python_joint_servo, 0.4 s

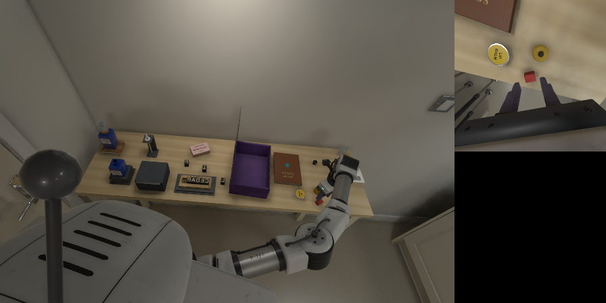R joints 67 98 -107 55 -74 82 124, 743 -441 62, -1 0 -100, 66 -75 0, 40. Torso joints 665. Base. Camera 163 -122 927, 62 13 -78, 27 -96 6
arm.servo_j([1.178, 1.719, -1.862, 0.965, -1.286, 1.429, 2.166])
arm.gripper.move(0.040)
torso.move(0.665)
base.move(0.000, 0.000, 0.000)

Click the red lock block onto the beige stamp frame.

arm.servo_j([1.168, 1.676, -1.883, 0.964, -1.307, 1.387, 2.169])
